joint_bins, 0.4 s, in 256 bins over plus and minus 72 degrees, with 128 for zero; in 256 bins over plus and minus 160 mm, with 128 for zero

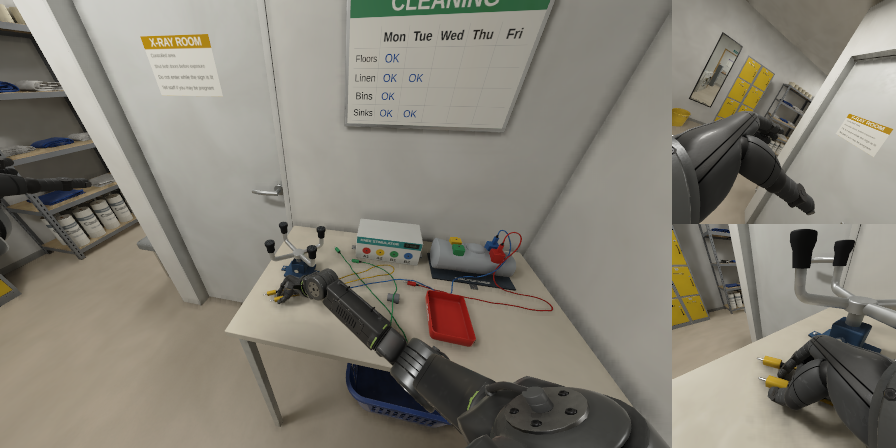R joints 29 17 -24 77 37 -47 39, 638 -106 11, 13 63 -77, 98 -19 1, 7, tips 14 25 105, 13 53 106, 6 37 62, -8 34 55, -18 33 50. L joints 120 55 -101 125 23 -76 161, 578 176 493, 86 -48 -18, -51 -83 -23, 81, tips 13 10 103, 18 -89 104, 3 -89 105, -11 -90 102, -24 -88 86. Torso joints 774. Base. Head -28 33. Camera 132 -41 604, 74 -39 -55, -47 -88 0

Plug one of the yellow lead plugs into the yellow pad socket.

128 128 128 128 128 128 128 0 128 130 128 128 125 128 128 128 128 128 128 128 128 128 128 128 128 128 128 128 128 128 255 128 128 128 128 128 128 128 128 128 128 128 128 128 128 128 128 128 128 128 128 128
